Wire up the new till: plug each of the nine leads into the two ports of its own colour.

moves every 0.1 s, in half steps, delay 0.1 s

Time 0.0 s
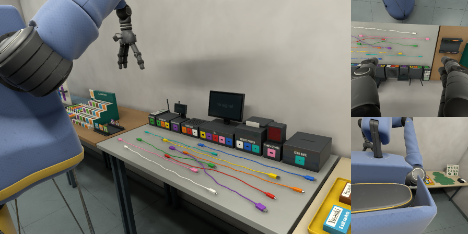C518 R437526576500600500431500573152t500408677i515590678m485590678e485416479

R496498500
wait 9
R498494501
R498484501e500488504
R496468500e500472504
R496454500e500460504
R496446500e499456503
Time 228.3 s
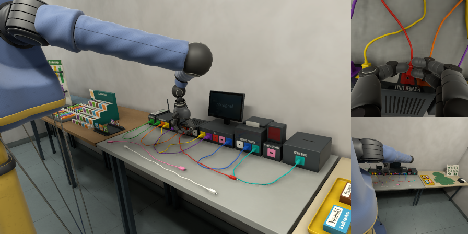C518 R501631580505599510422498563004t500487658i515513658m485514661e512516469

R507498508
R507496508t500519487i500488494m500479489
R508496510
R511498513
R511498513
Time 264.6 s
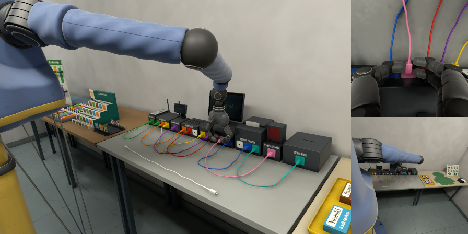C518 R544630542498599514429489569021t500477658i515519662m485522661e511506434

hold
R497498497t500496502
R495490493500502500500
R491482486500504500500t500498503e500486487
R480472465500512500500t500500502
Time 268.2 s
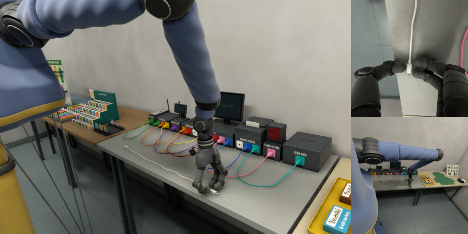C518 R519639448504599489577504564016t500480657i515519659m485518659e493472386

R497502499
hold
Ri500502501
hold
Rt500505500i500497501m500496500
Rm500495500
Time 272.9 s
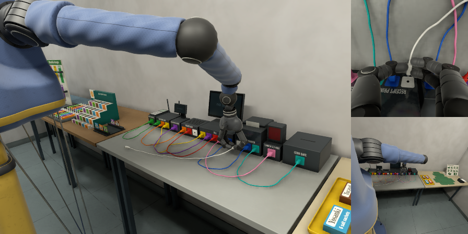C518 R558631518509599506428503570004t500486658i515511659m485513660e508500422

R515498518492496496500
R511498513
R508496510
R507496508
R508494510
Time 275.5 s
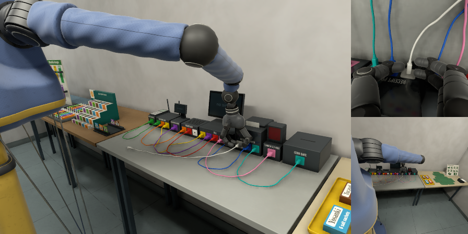C518 R563631523511599502426507567019t500478658i515520660m485520660e510503430

R486476497
R463464497500494500500t500501500
R433462497500488500500
R403466502501476502500
R385474506501464502500
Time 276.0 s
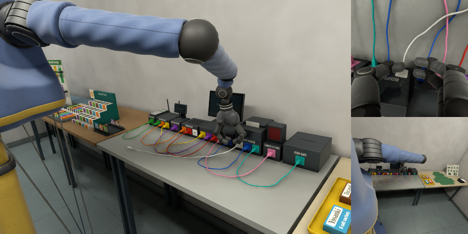C518 R553624522512599502422507562018t500479658i515520660m485519660e510500426

R373480515501454504500
R369484521501450504500
R367486528502448506500e499494492
R366488530502446506500e501498504
R370488535502446506500
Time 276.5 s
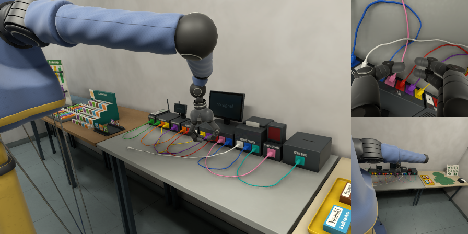C518 R521620527508599508403505525018t500479658i515520660m485519660e508497419

R369492538502448506500
R370494542500448504500
R370496542500448504500
R374498545500448504500e511530553
R374500545500448504500
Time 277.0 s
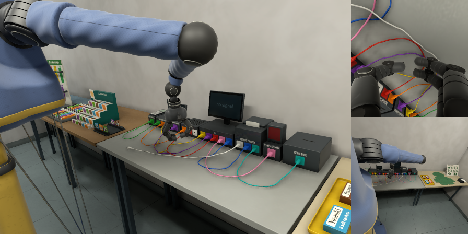C518 R488619537500599510402503478018t500479658i515520660m485519660e510502427

R374502547500448504500
R372504547500448504500
R375506548498448505500
R375508548498448505500e500546604
R375510548497450503500
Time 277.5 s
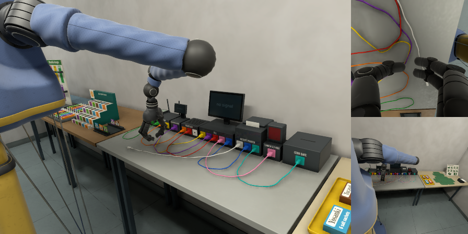C518 R456621549493599507423499436018t500479658i515520660m485519660e511514448

R379512547499454503500
R389518541499466503500e493520614
R402522534499478503500e498486616
R421524527e500472603
R437524519500496500500e494490575
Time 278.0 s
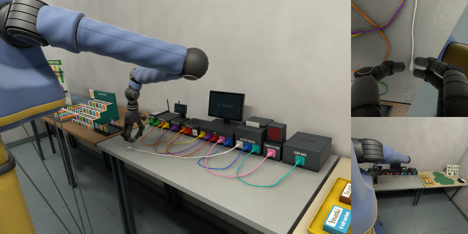C518 R427626560489599503447497415018t500479658i515520661m485519660e510521480

R457518512e492504541
R470512507
hold
R494500500
hold
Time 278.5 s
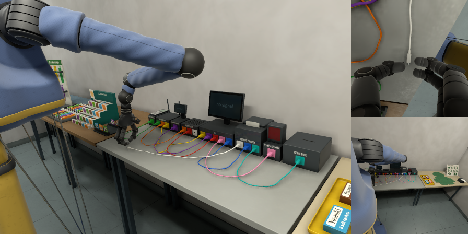C518 R419630563489599503447497415018t500479658i515520661m485519660e508521493

R496498501
hold
hold
R501504497t500498500i500501499m500502500
R505512496
R508522493i500501500
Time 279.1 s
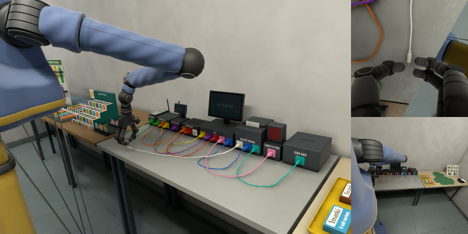C518 R419631563489599503447497415019t500479658i515520660m485520660e508522492

R510530492
R508532493
R505528496500502500500
R499518498
R497512499500500500500
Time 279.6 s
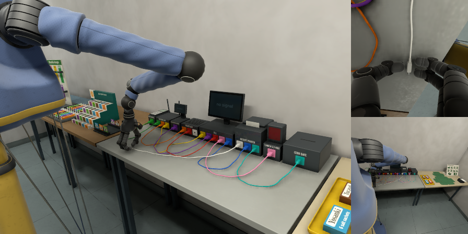C518 R422638561489599503447497415021t500477659i515521660m485521660e507525489

hold
hold
Rt500505500i500497501m500496500
Ri500496501m500495500
Rt500505500i500496501m500495500
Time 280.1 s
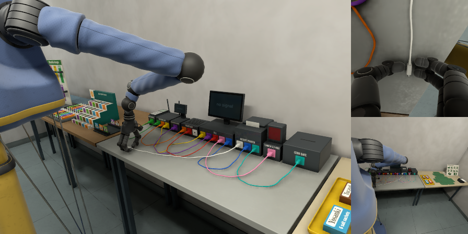C518 R422640561489599503447496415017t500480658i515519659m485519660e507526488

Rt500503500i500496501m500495500
Rt500503500i500496501m500495500
Rt500503500i500496501m500495500
Rt500498500i500496501m500501500
Rt500499500i500501501m500499499
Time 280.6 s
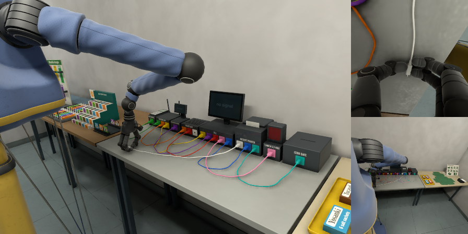C518 R422640561489599503447497415007t500484659i515514659m485514661e507526488

Rt500507496i500495498m500493496
Rt500515492i500490495m500486493
R498498501t500519488i500485492m500483491
R497492499t500519488m500483491
R499482498
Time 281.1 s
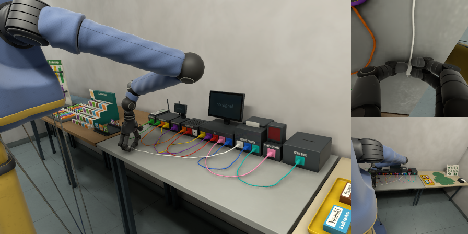C518 R422640561489599503447497415004t500485658i515511658m485513660e507526488

R506466500500502500500t500519487m500482490
R517452500500506500500i500486493
R533442498500516500500
R552442498500528500500e523450453
R572452493500544500500
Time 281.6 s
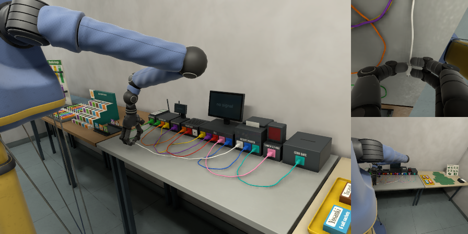C518 R428629561489599504440497420004t500485658i515511659m485513660e510520485

R582464491500558500500
R589476488499566498500
R590486490499568498500
R591492492501568497500
R592494494501568497500e503476439
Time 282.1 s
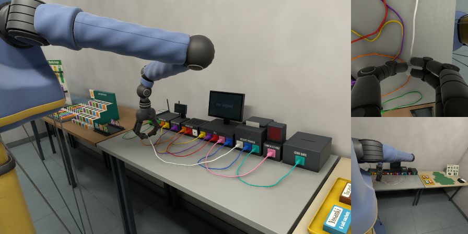C518 R450623559493599509408497462004t500485658i515511659m485513660e514510467

R593496498499568498500e503476452
R592498502499568498500
R591500509501568497500
R590500513500568496500
R589504521499568496500
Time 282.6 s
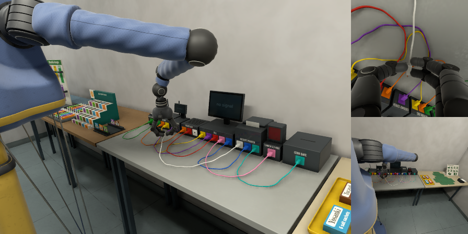C518 R475623559501599511403498523004t500485658i515511659m485513660e514506456

R586510526499566498500
R581518530499560498500e499508522
R575522530499548496500e500510528
R562524528499530496500e499512526
R549524522501516497500e498510518
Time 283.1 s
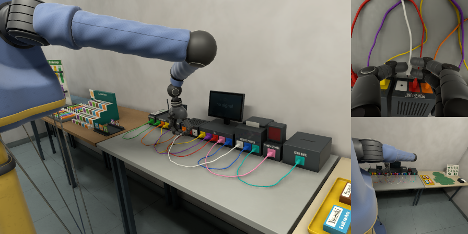C518 R498627566507599508427500568004t500485658i515511659m485513660e514507460

R533518515
R521510509
R507502506
hold
hold
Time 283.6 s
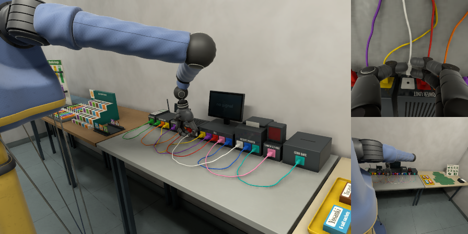C518 R505631570508599508430500571004t500485658i515511659m485513660e514509463

hold
hold
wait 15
R507498506503496508500
R516498513506492515500
R521498518506492515500
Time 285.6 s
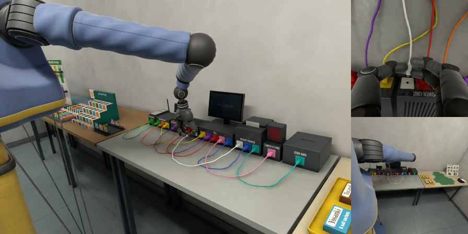C518 R505632570506599509429498570004t500485658i515511659m485513660e514509463

R520498518506496511500
R514498516
R510496511
R508496510
R508498510501500497500
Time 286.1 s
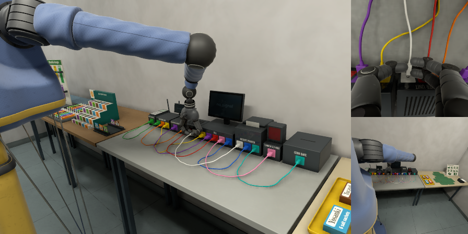C518 R509632574497599512427490568004t500485658i515511659m485513660e514509462

R510498511
R511498513
R514498514502500499500
hold
hold
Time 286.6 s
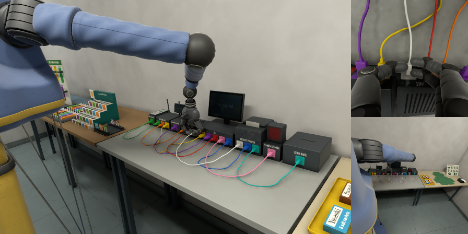C518 R511632576498599513427490567004t500485658i515511659m485513660e514509464

R505498507
R501498502
R497498499
hold
hold
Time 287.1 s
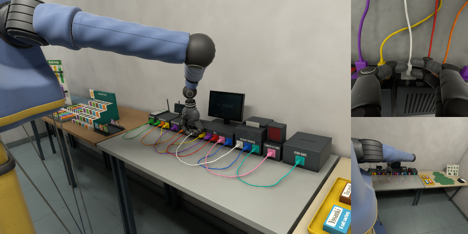C518 R511632576499599513427490567004t500485658i515511659m485513660e514509463

Rt500520487i500486492
Rt500514491i500491495m500487493
R498496501t500503497i500501499m500498498
Rt500495500i500508501m500506500
Rt500493501i500509501m500507500
Rt500493501i500508501m500506500
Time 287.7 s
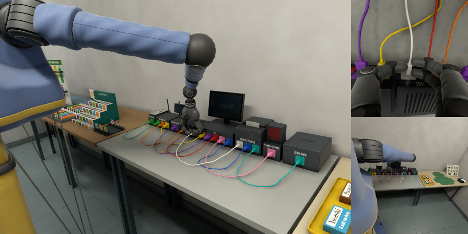C518 R511632576498599513427490567007t500485658i515513659m485515660e514509463

Rt500493501i500503501m500503500
Rt500494501
R499496496t500494501
R497486492t500494502
R492472490
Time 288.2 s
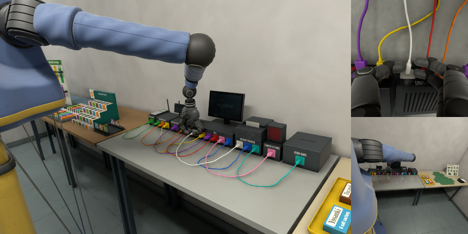C518 R510631576499599513427490567017t500480657i515520660m485520660e514509463

R479450478t500495503
R464432466t500501501m500499500
R451422454t500503500e505462451
R447418449500500500500t500504499
R458412445501500497500
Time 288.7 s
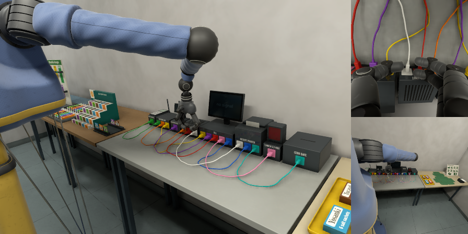C518 R505619569499599514427490568021t500477660i515520660m485519660e515503455

R475406443502500495500
R493396441504502492500
R507392438504502488500
R514388439506504487500
R513386438506504487500e482446417
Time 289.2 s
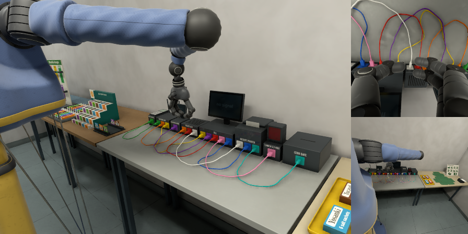C518 R500594554506598517427493568018t500479659i515520660m485519660e514491436

R515384437503504486500e481448420
R514386439503502486500e478452423
R514390439505504485500
R515394441506504487500
R510414453503504490500
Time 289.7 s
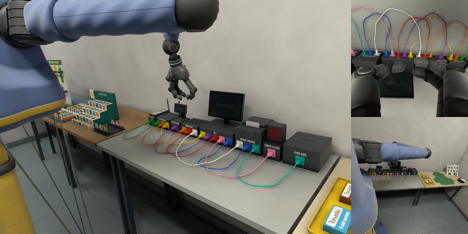C518 R505566538519596522429498570018t500479659i515520660m485519660e509479415

R506440470502502493500
R501468487
R500488496
hold
hold
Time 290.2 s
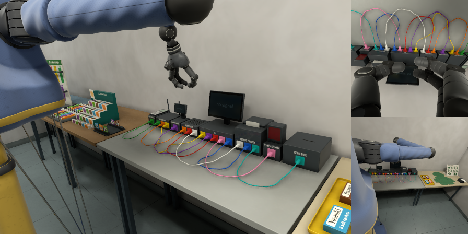C518 R507552531524594524430500571018t500479659i515520660m485519660e505475407

hold
hold
hold
hold
hold
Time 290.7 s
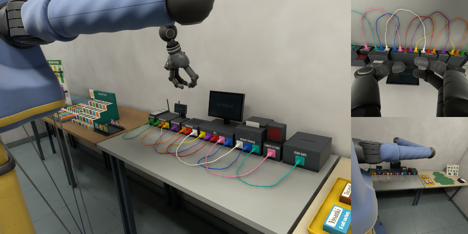C518 R507553531524594524430500571018t500479659i515520660m485519660e505475407

hold
hold
hold
hold
hold
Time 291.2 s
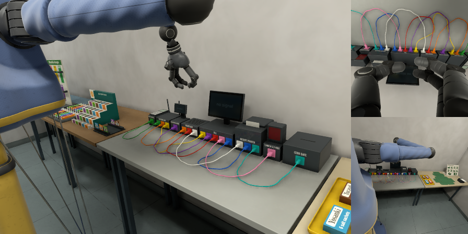C518 R507553531524594524430500571018t500479659i515520660m485519660e505475407

hold
hold
hold
hold
hold
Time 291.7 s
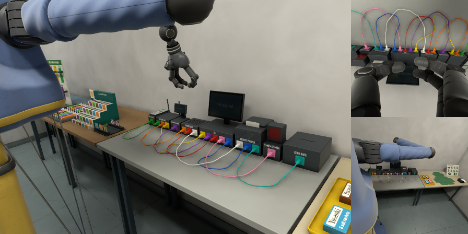C518 R507553531524594524430500571018t500479659i515520660m485519660e505475407

done
